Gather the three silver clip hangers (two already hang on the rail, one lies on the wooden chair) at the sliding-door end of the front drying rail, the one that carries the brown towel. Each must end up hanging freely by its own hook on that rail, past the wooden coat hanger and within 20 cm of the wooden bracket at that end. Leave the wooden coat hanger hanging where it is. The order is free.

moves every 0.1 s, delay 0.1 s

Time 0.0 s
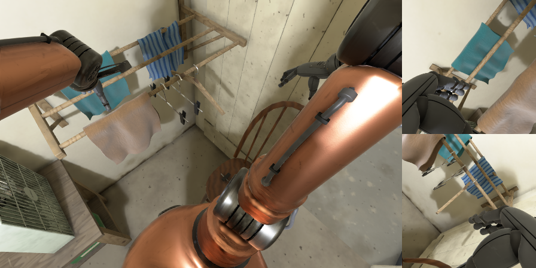C557 R575603352500600500433500574080t513490603i518589604m503590605r489590602e549520287 L435600344499600500567501426081t513510603i518411604m503411605r489410602e453527252 E458557

hold
E499491
E496470
E494448
E493442
E494456
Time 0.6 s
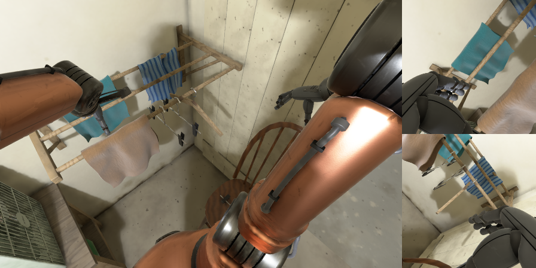C548 R572606351500600500432500573080t513490603i518589604m503590605r489590602e548523286 L433603340499600500569501427081t513510603i518411604m503411605r489410602e452530248 E457548

hold
hold
hold
hold
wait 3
R500504500e500504500 L500504500e500504500
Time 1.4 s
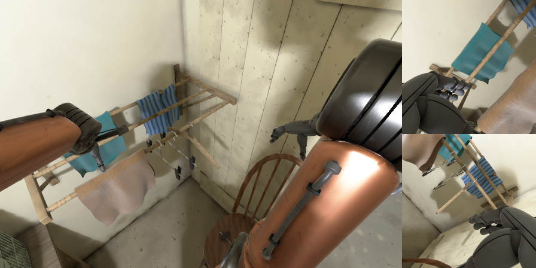C543 R571608351500600500431500572080t513490603i518589604m503590605r489590602e547525285 L431605338499600500570501428081t513510603i518411604m503411605r489410602e452532247 E456543

R500512500e500512500 L500512500e500512500
R500519500e500519500 L500520499e500519500
R500524500e501522501 L500524500e500522501
R500525499e501522501 L500525500e501522501
R500522499e500521500 L500522500e500521501
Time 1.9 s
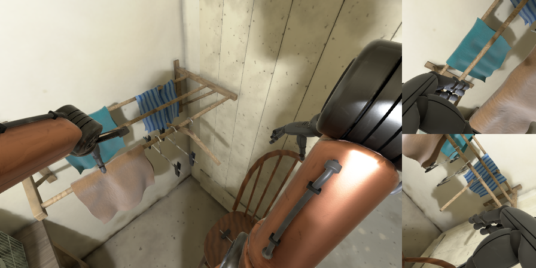C543 R571610351500600500431500572080t513490603i518589604m503590605r489590602e548525286 L431606338499600500570501428081t513510603i518411604m503411605r489410602e452532247 E456543

R500519500e500520500 L500519500e500520500
R500515500e499519499 L500515500e500519498
R500508500e498514498 L500508499e499514498
hold
hold
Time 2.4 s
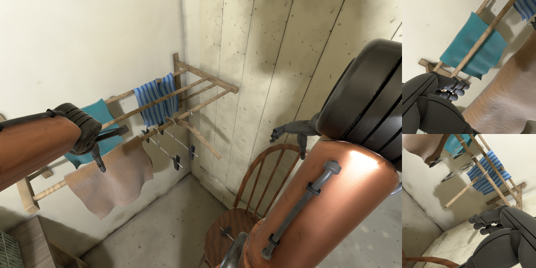C543 R571608351500600500431500572080t513490603i518589604m503590605r489590602e547525285 L431604338499600500570501428081t513510603i518411604m503411605r489410602e452532246 E456543

L500500500
hold
R499501500t500503501i500497501m500496500r500497500
R490510500499498506500t500512501i500488501m500488500r500488500
R479521501498496514500m500488500r500488500
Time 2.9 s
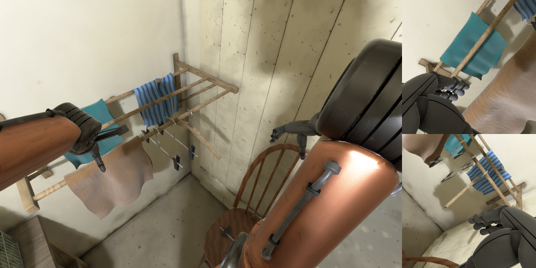C543 R570609351500600500430500572080t513491604i518587605m503587605r489588602e547525285 L431604338499600500570501428081t513510603i518411604m503411605r489410602e452532247 E456543

R473526502498495517500t500512500i500489500m500488500r500489500
R472526502498495518500t500510500i500490500m500488500r500488500
R472525501498496519500t500512500i500489500m500488500r500488500
R472523499498497519500t500512500i500489500m500488500r500488500
R472520499499498518500t500511500i500489500r500490500
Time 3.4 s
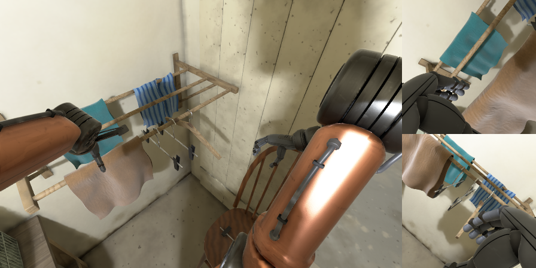C543 R553623351464593494429476566041t513512605i518566606m503566605r490566602e557533300 L431604338499600500570501428081t513510603i518411604m503411605r489410602e452532247 E456543

R472518499499498518500t500504500i500494500m500495500r500495500
R473517499498499519500t500503500i500496500m500496500r500496500
R474516498498499519500t500501500i500498500m500499500
R475514498499500519500t501508499i500495499m500498500r500499500
R476512499499502519500t500502500i500500499m500499500
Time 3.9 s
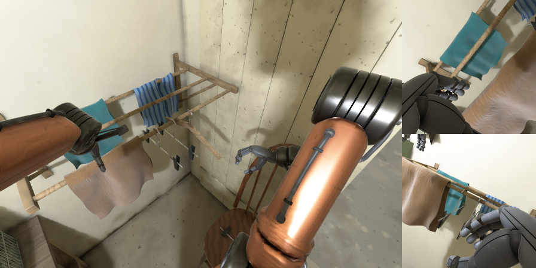C543 R537632351434575491440455565027t513519605i518558605m503560605r490559602e564544313 L431604338499600500570501428081t513510603i518411604m503411605r489410602e452532246 E456543

R476510499498503518500i500501500
R477509499498503518500
R478508500498503518500
R479508501497505518500
R480507502497506518500
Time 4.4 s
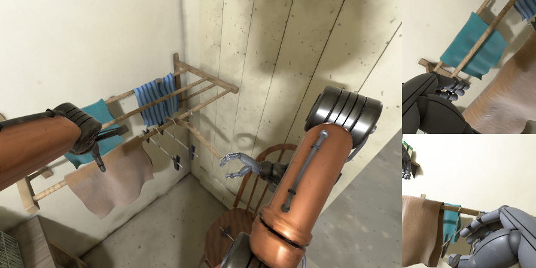C543 R524636351412547493462440571026t513520605i518559605m503559605r490559602e570559323 L431604338499600500570501428081t513510603i518411604m503411605r489410602e452532247 E456543

R481506502497507517500
R482506503497508516500
R482506503496508516500
R483507504496509516500
R484507506495510516500
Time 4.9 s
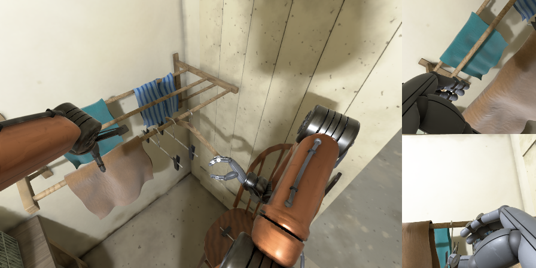C543 R515639353402521504490438578026t513520605i518559605m503559605r490559602e573572329 L431604338499600500570501428081t513510603i518411604m503411605r489410602e452532247 E456543

R485507506494511514500
R486507506493511513500
R486508506493511513500
R486509506493512512500e506535502
R486510506491513511500e510537497
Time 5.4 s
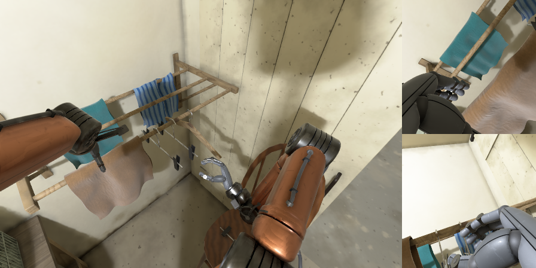C543 R506643358403494526525450583026t513520605i518559605m503559605r490559602e575593334 L431604338499600500570501428081t513510603i518411604m503411605r489410602e452532247 E456543

R487511506490513510500e506535499
R487512505490513508500e498534501
R486513504489513507500e494531503
R486515503488513507500
R486515502488513506500
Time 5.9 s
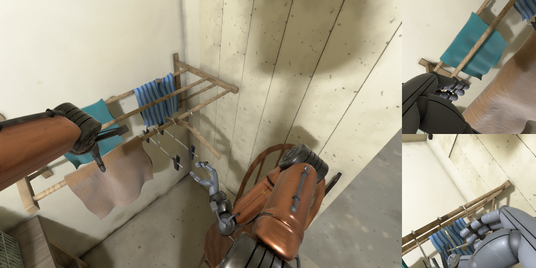C543 R499650361415487551552473581026t513520605i518559605m503559605r490559602e574612334 L431605338499600500570501428081t513510603i518411604m503411605r489410602e452532247 E456543

R486516500487512505500
R485516499486512504500
R484517498486512503500
R484517496486511502500
R490511496490507501500
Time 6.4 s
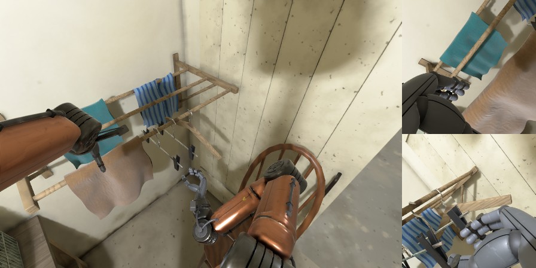C543 R491659361429497570571497571026t513520605i518559605m503559605r490559602e566628335 L431605338499600500570501428081t513510603i518411604m503411605r489410602e452532247 E456543

R496504498
R500501500499500500500
hold
R500499501
R493496510
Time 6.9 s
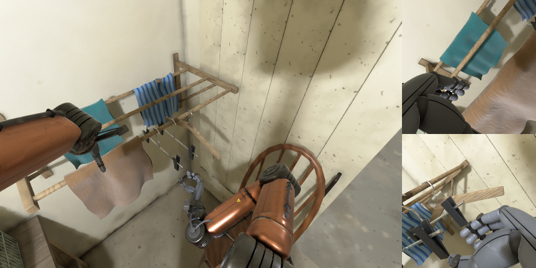C543 R490660361431500572572500569026t513520605i518559605m503559605r490559602e565630335 L431605338499600500570501428081t513510603i518411604m503411605r489410602e452532247 E456543

R485492522
R480491526e489495508
R479492524e488497507
R486495515
R495497506
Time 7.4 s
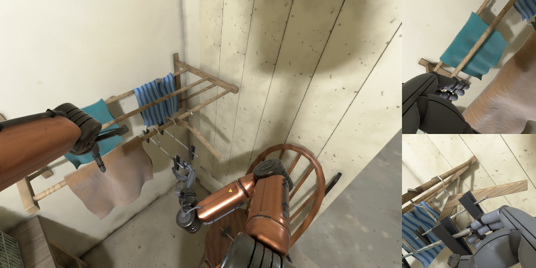C543 R481657372431500572572500569026t513520605i518559605m503559605r490559602e560628338 L431605338499600500570501428081t513510603i518411604m503411605r489410602e452532247 E456543

hold
hold
Rt500504500i500496500m500496500r500496500
Rt500506500i500494500m500495500r500494500
Ri500494500m500495500
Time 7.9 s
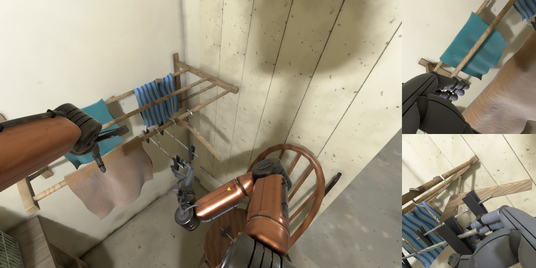C543 R481657373431500572572500569020t513523605i518556606m503556605r490556602e560628338 L431605338499600500570501428081t513510603i518411604m503411605r489410602e452532247 E456543

Rt500505500i500494500m500495500r500494500
Rt500505500i500494500m500495500r500494500
Rt500505500i500494500m500495500r500494500
Rt500500499i500499500m500495500r500494500
Rt500500499m500494500r500494500
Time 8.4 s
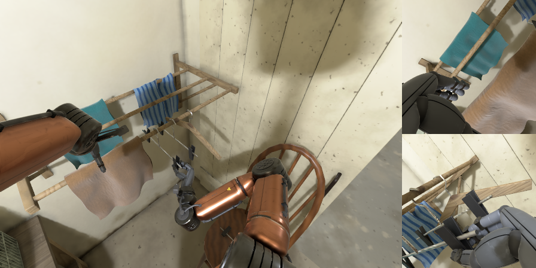C543 R481657373431500572572500569010t513527605i518550606m503549606r489547603e560628338 L431605338499600500570501428081t513510603i518411604m503411605r489410602e452532247 E456543

Rm500494500r500495500
Rt500506499i500495499m500499499r500496499
Rt502519494i499488496m500498498
Rt503530487i499482492m500494496
Rt504533483i499480490m501491495r501495498
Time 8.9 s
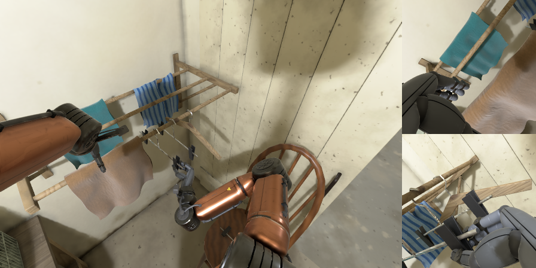C543 R481657373431500572572500569007t513528604i518549606m503546605r489543602e560628338 L431605338499600500570501428081t513510603i518411604m503411605r489410602e452532247 E456543

R500497499501500501500i498479490
R500494499503500503500r501494497
R500493500504500504500
R500493500505500504500
R500495500503500503500
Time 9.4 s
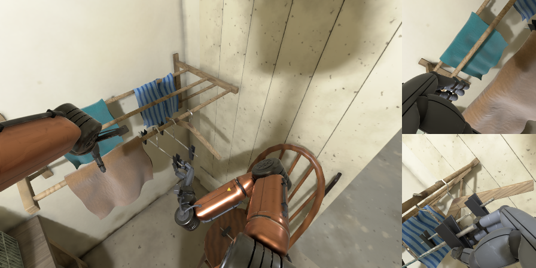C543 R481654373431493572572500569006t514529604i519549606m504546605r489541601e559628338 L431605338499600500570501428081t513510603i518411604m503411605r489410602e452532247 E456543

hold
hold
R496496505
R491494511
R485496515
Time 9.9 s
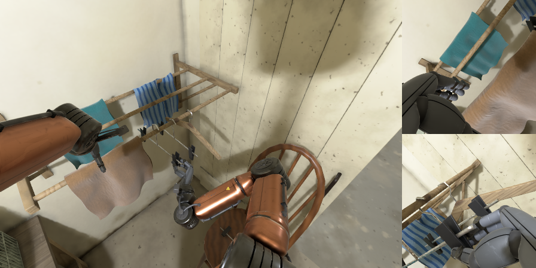C543 R479652375431492572572500569006t514529604i519549606m504546605r489541601e558627339 L431605338499600500570501428081t513510603i518411604m503411605r489410602e452532247 E456543

R483500516t501532484r501497499
R485512512e487511501
R489527506499500500500
R495539501
R499546497
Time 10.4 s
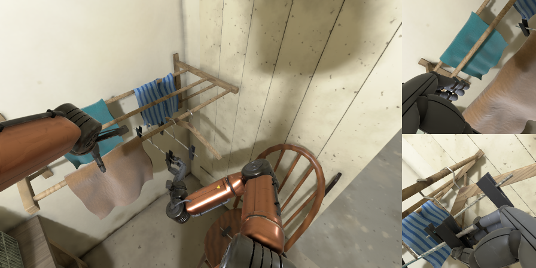C543 R473660380431492572572501569006t514529604i519549606m504546605r490542602e552631340 L431605338499600500570501428081t513510603i518411604m503411605r489410602e452532247 E456543

R503550494
R507550493e494529486
R512546495r501495498e498525486
R516539501e501518488
R523528511
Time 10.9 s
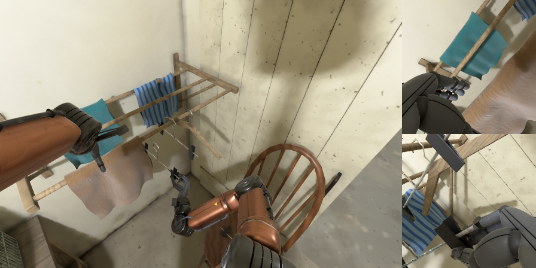C543 R477688379431492572572501570006t514528604i519549606m504546605r490542602e548647333 L431604338499600500570501428081t513510603i518411604m503411605r489410602e452532247 E456543

R529518520
R534508529
R538502535
R539500537
R539500537
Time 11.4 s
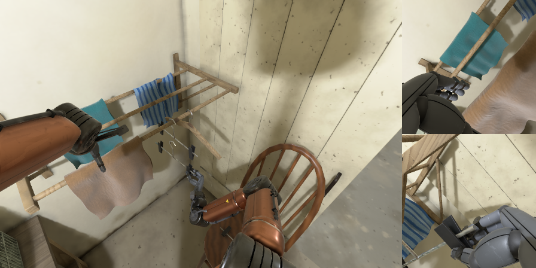C543 R496693395431492572572501570006t514528604i519549606m504546605r490542602e556642333 L431605338499600500570501428081t513510603i518411604m503411605r489410602e452532247 E456543

R538499537
R538499537
R539499537
R539499536
R537496536
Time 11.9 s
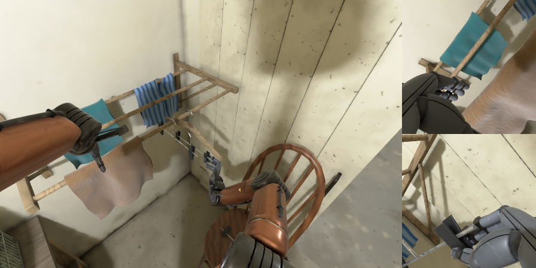C543 R517693415431492572572501570006t514528604i519549606m504546605r490542602e560637334 L431605338499600500570501428081t513510603i518411604m503411605r489410602e452532247 E456543

R534492536
R531484535
R527477533
R523470532
R520465531
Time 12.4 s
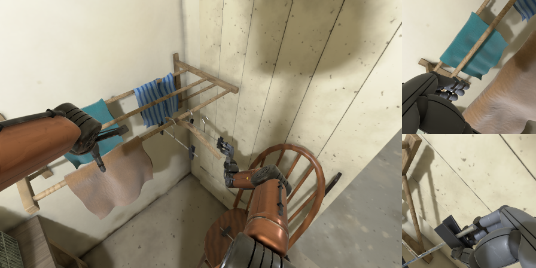C543 R533683434431492572572501570006t514528604i519549606m504546605r490542602e560632337 L431605338499600500570501428081t513510603i518411604m503411605r489410602e452532246 E456543

R519460529
R518459527
R517460524
R516460521
R516460518
